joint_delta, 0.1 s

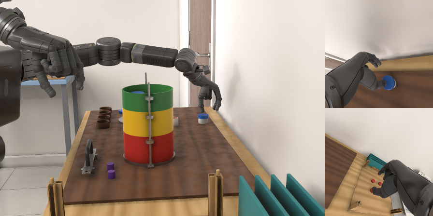R joints 132 69 -91 109 84 -70 33, 522 -303 301, 25 4 -97, 95 17 26, 28, tips 15 17 124, 15 77 126, 7 44 74, -10 40 66, -22 39 59. L joints 108 49 -110 52 70 -63 61, 663 538 64, 0 0 -100, -65 -76 0, 50, tips 15 -14 125, 23 -79 126, 7 -79 125, -10 -40 66, -21 -39 60. Torso joints 189. Base. Camera 948 -1038 456, -28 93 -24, 96 28 -2

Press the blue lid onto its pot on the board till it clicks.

R500500500500500500500501t500500500m500500500r500500500l500500500 L495491501484499494511499t500500500i500500500m500500500r500500500l499500500 B500500500
